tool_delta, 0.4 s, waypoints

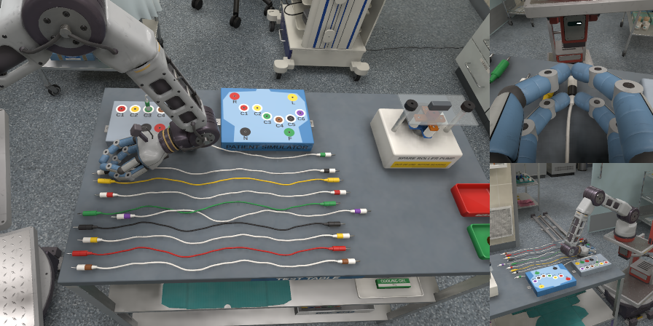R -277 740 457, -89 37 -25, -27 0 96, 0, tips 18 -8 146, 18 8 147, -18 10 148, -18 -10 148. Base. Camera 767, 6 84 55, 100 -8 0

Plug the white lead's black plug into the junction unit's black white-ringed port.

R499500501t500503498i500494497m500491496r500509496 B500500500
